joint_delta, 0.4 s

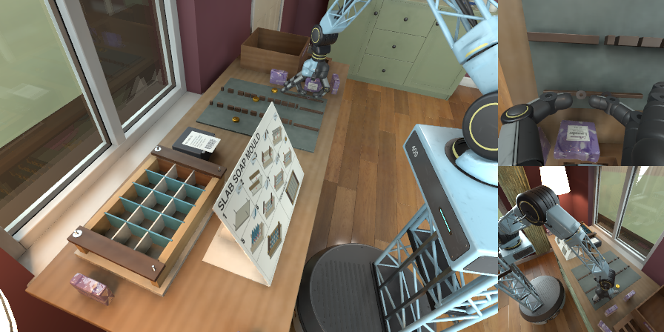R joints 69 57 4 87 -6 35 -49, 367 -684 33, 0 -1 -100, 98 -21 1, 26, tips 0 -26 158, 30 123 159, 0 23 160, -30 123 159. Torso joints 604. Base. Camera 549 500 726, 4 -70 -72, -99 -12 6

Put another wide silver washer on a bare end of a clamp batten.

R500509499497500493500500t500500500i500502498m500500500r500503497 B500500500
